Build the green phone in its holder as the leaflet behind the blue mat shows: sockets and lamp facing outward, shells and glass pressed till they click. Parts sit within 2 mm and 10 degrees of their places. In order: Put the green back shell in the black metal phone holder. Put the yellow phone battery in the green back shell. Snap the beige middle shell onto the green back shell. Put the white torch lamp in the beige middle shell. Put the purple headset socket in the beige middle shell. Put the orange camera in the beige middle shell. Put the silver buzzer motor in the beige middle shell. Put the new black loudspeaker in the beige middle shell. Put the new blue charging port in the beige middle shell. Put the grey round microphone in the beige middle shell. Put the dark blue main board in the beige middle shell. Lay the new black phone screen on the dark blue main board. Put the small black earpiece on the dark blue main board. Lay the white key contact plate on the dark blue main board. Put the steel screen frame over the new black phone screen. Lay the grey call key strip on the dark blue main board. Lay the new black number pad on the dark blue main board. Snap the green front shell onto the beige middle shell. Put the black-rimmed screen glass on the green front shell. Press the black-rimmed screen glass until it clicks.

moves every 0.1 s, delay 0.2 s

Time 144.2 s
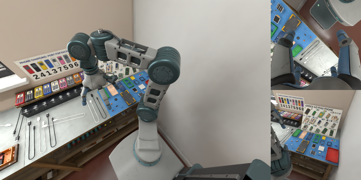C550 R459604328500600500418500442160t500407658i593500658m500593658r407500658e528548314

hold
B504500494
B513500479
B523499461
B529499449
R501501502 B529499450
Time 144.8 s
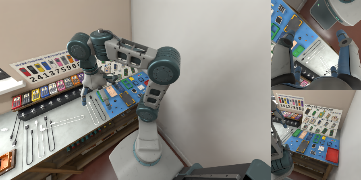C550 R459603328500600500418500442160t500407658i593500658m500593658r407500658e528548313

B523499461
R500500499 B513500479
hold
hold
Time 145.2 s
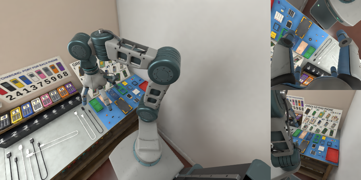C550 R459604328500600500418500443160t500407658i593500658m500593658r407500658e528548313

hold
hold
hold
hold
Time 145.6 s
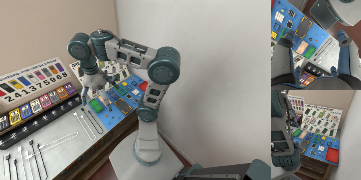C550 R459604328500600500418500442160t500407658i593500658m500593658r407500658e528548314

hold
R498502502t500508500i492500500m500492500r508500500e498502495
R496506503t500512500i488500500m500488500r512500500e496505487
R492511504500499500500t500511500i489500500m500489500r511500500e491507483
R491514505500498500500t500511499i490500499m500490499r510500499e488504488
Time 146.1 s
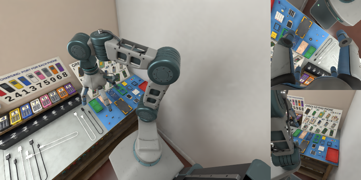C550 R458605329500600500418500443159t500411658i589500658m500589658r411500658e527548312

R489518507500498500500t500511500i489500500m500489500r511500500e487500495
R487522509501498500500t500511500i489500500m500489500r511500500
R485524510501498500500t500512500i489500500m500489500r511500500
R485524510501498500500t500511500i489500500m500489500r511500500
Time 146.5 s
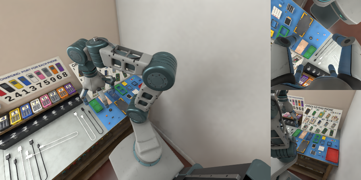C550 R455611331500600499419499441134t500425657i577500658m500577658r423500658e523549309

R485525510501498500500t500511500i489500500m500489500r511500500
R484525509501497500500t500512500i489500500m500489500r511500500
R484525510500497501500t500512500i489500500m500489500r511500500
R485525510500498501500t500512500i489500500m500489500r511500500
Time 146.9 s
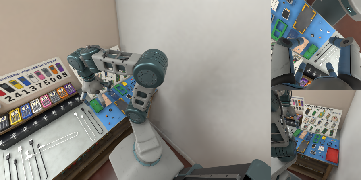C550 R448622335501600500422500438103t500440658i563500658m500563658r437500658e513548312

R485525511500498501500t500512500i488500500m500488500r512500500
R483525510501498500500t500512500i488500500m500488500r512500500
R483526511501498500500t500513500i487500500m500487500r513500500
R483526511501497501500t500512500i487500500m500487500r513500500
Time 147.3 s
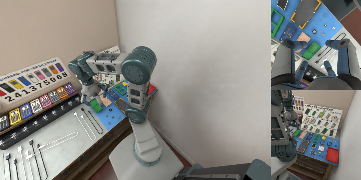C550 R442632339500600499424500435079t500454658i551500658m500551658r449500658e506547314

R484527511500497501500t500506500i487500500m500487500r513500500
R484527511500498501500t500502499i497500499m500497499r503500499
R485525510500498501500t500509497i488500496m500488496r512500496
R487522508501498501500t500502500i496500500m500496500r504500500
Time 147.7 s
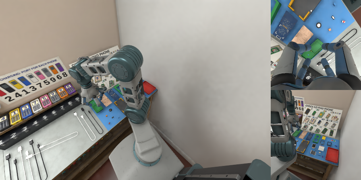C550 R434643344501600500426500432050t500468658i536500658m500536658r464500658e495549319

R491516505t500506498i488500496m500488496r512500496
R494510503t500511495i480500491m500480491r520500491
R498504502500500500500t500498501i502500501m500502501r498500501
Rt500494503
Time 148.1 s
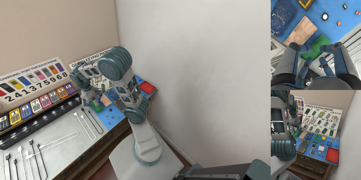C550 R429653347500600500428500430037t500472656i528500656m500528656r472500656e486551322

hold
hold
hold
hold
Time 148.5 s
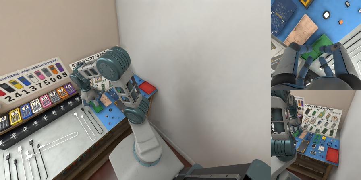C550 R428654348500600500428500430039t500471657i529500657m500529657r471500657e485552323

hold
R500502500
R499505500
R499508500
R500509499500499500500
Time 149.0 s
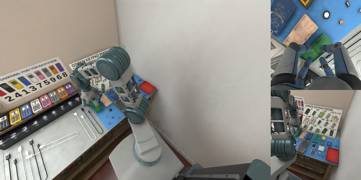C550 R428655348500600500428500430041t500470658i530500657m500530657r470500657e484552323

R500507499
R500504500
hold
hold
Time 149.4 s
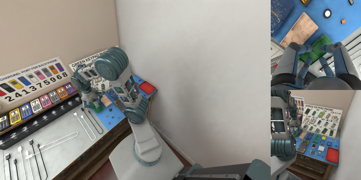C550 R428657347500600500429500430041t500470658i530500657m500530657r470500657e483552323

Rt500505500i496500500m500496500r504500500
hold
Rt500505500i496500500m500496500r504500500
Rt500505500i496500500m500501500r504500500
Rt500501500i496500501r504500501
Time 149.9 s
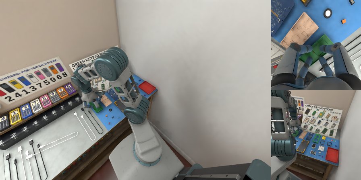C550 R428658347500600500429500430035t500474658i527500657m500528657r473500657e483552323

Rt500500499i496500500r504500500
Rt500504498i497500498m500494498r503500498
Rt500508497i494500496m500489496r506500496
Rt500509497i493500496m500487496r507500496
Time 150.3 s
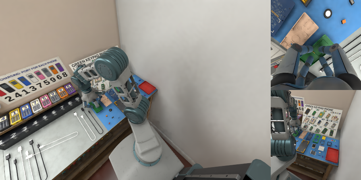C550 R428658348500600500429500430035t500474658i523500658m500529657r477500658e483552323

hold
hold
R500499500m500487495
R501497500
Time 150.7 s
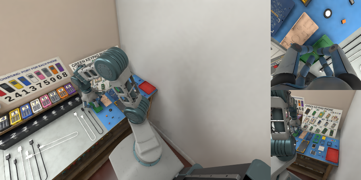C550 R428658347500600500429500430035t500475658i517500654m500529658r483500654e483552323

R504494500
R510491500
R519489500
R527489500
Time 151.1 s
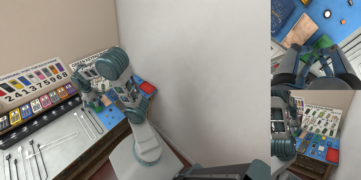C550 R429656347500600500429500430035t500475658i516500653m500529658r484500653e484552323

R536491500
R542493500
R545496500
R545498500
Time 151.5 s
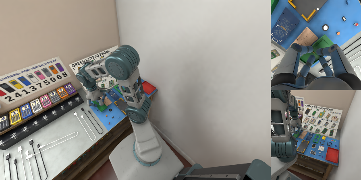C550 R440652347500600500429500430035t500475658i515500653m500529658r484500653e495549321

R545500500
R544502500
R542504500
R538505500e530500496
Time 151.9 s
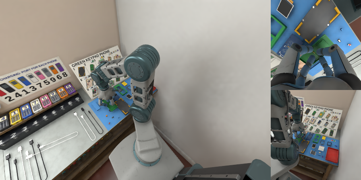C550 R461651348500600500429500430035t500475658i515500653m500529658r484500653e516547316

R532506500e526500500
R527506500e520500500
R518505500e513500499
R511503500e508500500
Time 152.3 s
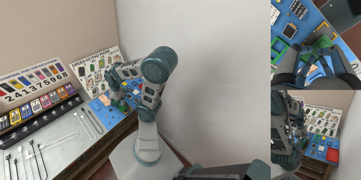C550 R475653348500600500429500430035t500475658i515500653m500529658r484500653e525547315

R505502500
hold
R500500500
hold
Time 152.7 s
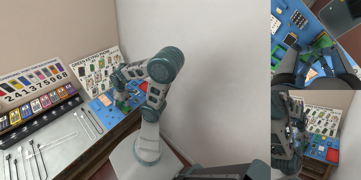C550 R481655348500600500429500430035t500475658i515500653m500529658r484500653e529547315

hold
R500501500
R500502500
R500503500
R500504500
R500504500e500500505
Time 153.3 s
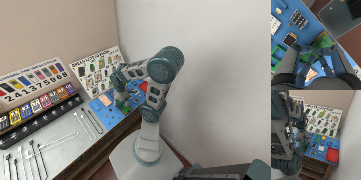C550 R481655348500600500429500430035t500475658i515500653m500529658r484500653e529547315

hold
hold
hold
hold
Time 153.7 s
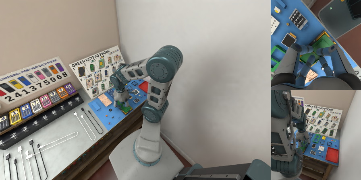C550 R480656348500600500429500430035t500475658i515500653m500529658r484500653e528547316

hold
R500502500
hold
R500504500
R500506500
R500508500e498501506
R500509500
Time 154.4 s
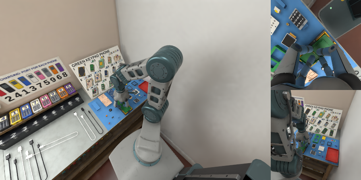C550 R480657348500600500429500430035t500475658i515500653m500529658r484500653e528547317

R500509500
R500510500
hold
hold
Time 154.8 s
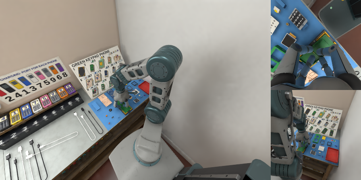C550 R480657348500600500429500430035t500475658i515500653m500529657r484500653e528548318

R500508500
R500506500
R500504500
R500501500
R500499500
R500498500
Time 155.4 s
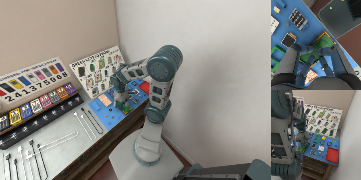C550 R481657348500600500429500430035t500475658i515500653m500529657r484500653e529548317

hold
R500498500
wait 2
Rt500514494i492500496m500479491r508500496
R500499500t500517491i488500493m500474487r512500493
Rt500511494i495500497m500480491r505500497
Rt500501498i512500505m500492497r488500505
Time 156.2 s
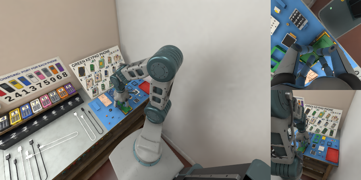C550 R481657348500600500429500430035t500475658i514500653m500529658r486500653e529548317

Rt500494500i522500508m500501499r478500508
R500499500t500493500i521500507m500503499r479500507
hold
Rm500502500
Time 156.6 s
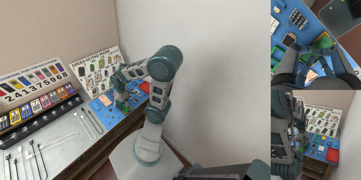C550 R481657348500600500429500430038t500473657i522500655m500529657r478500655e529548317

hold
hold
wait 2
R500498500
R500496501500501500500i501500500r499500500
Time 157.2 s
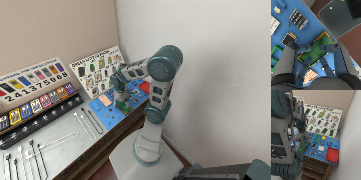C550 R481657348500600500429500430045t500468657i531500657m500532657r469500657e529548317

R500494506500503500500
R500493514500505500500
R499491525500509500500
R499491534500513500500
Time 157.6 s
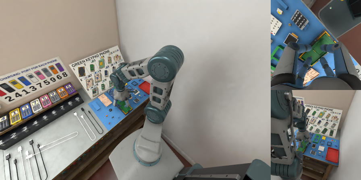C550 R481655350500600500427500432045t500468657i532500657m500532657r468500657e529547317

R498493542500516500500
R498495547500518500500
R498497549501519500500
R498498549501519500500e486510528
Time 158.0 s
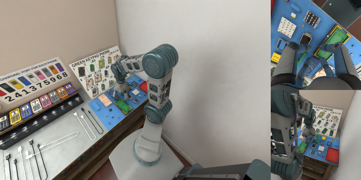C550 R480651365500600499415500448045t500468657i532500657m500532657r468500657e525548322

R498500549501518500500
R499503548501518500500
R498505545501517500500
R498506542501516500500
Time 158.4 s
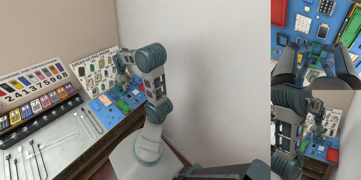C550 R479651386500600499404500473045t500468657i532500657m500532657r468500657e518552334

R499506536501513500500
R498506529501511500500
R499504519501508500500
R499503512501505500500
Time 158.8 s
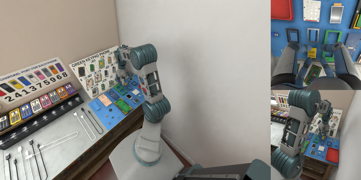C550 R478653403500600499400500495045t500468657i532500657m500532657r468500657e513558346

hold
R500500502
R500500500
hold
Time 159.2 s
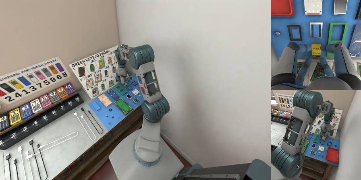C550 R478654407501600500400501501045t500468657i532500657m500532657r468500657e510561350

hold
R500502500
R500505500
R499508500
R499509500
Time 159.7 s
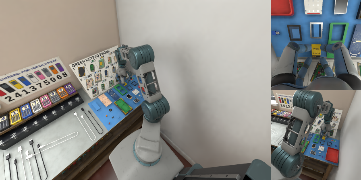C550 R478655407500600500400500501045t500468657i532500657m500532657r468500657e510561350

R500507500
R500504500
hold
hold
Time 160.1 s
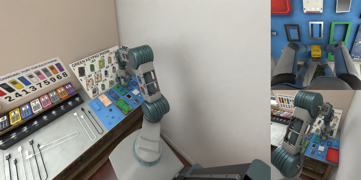C550 R478658407500600500400500501045t500468657i532500657m500532657r468500657e510562351

R500500500t500505500i495500500m500496500r505500500
Rt500509500
Rt500504500i495500500m500496500r505500500
Rt500499500i499500500m500499500r505500500
Rt500503499i497500499m500498499r503500499
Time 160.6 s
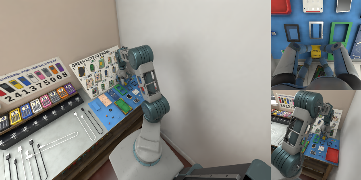C550 R478658407500600500400500501038t500472657i529500658m500529657r471500657e510562351

Ri496500498m500497499
Rt500504499r503500498
hold
hold
R500499500
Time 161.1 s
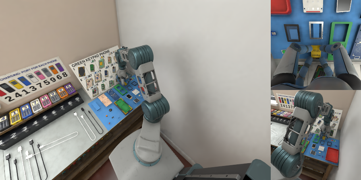C550 R478658407500600500400500501038t500472658i529500658m500529657r472500657e510562351

R500497498
R501493493
R502491486
R502489476
R502489467
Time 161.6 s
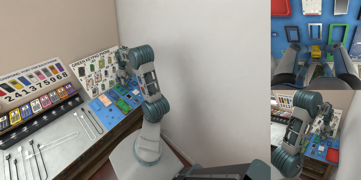C550 R478656404500600500400500501038t500472658i529500658m500529657r472500657e511560348

R503490460
R504492457
R505495456
R504497455
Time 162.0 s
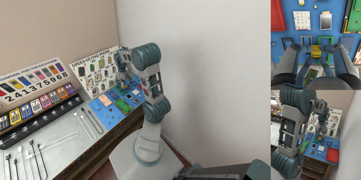C550 R480652389500600501400500501038t500472658i529500658m500529657r472500657e516553336

R504499455
R504500455
R504501456499499500500
R503502458
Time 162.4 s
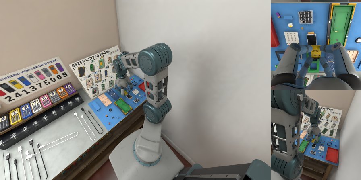C550 R482651372500600501400500501038t500472658i529500658m500529657r472500657e522549327

R503504461
R503505463
R503505468e515500491
R502504474e513500496
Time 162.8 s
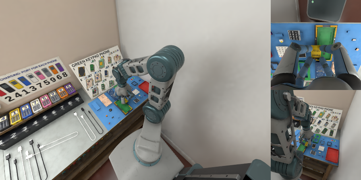C550 R483653353500600501400500500038t500472658i529500658m500529657r472500657e531547315

R502503482
R500502489
R500501495
hold
